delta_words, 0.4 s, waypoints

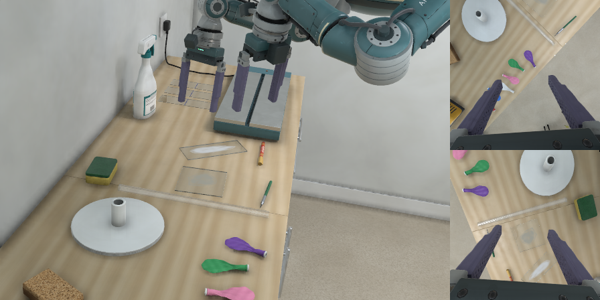R -16 519 1174, -7 99 -16, -86 2 51, 80. L 100 407 953, -5 99 12, 80 -3 60, 80. Camera 801, 5 48 88, 100 -10 0

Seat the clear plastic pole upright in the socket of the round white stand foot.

R down 13 L down 13
